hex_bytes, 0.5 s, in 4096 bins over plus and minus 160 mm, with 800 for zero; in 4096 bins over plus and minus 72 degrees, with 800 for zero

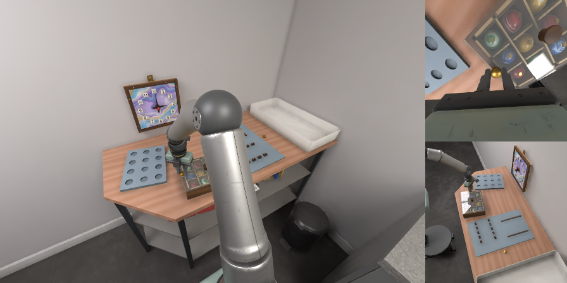R -146 610 534, 0 100 0, 97 0 -22, 24. Camera 704, 0 62 78, 100 0 0

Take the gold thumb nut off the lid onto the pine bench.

75679674F800800800D3F
